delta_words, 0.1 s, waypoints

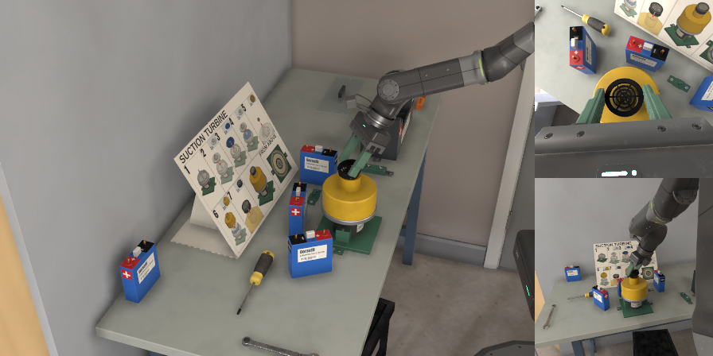R 172 920 1373, -49 86 -14, -27 1 96, 54. Camera 1129, -2 57 82, 100 3 0

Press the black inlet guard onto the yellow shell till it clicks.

R right 0 cw 1 close 10
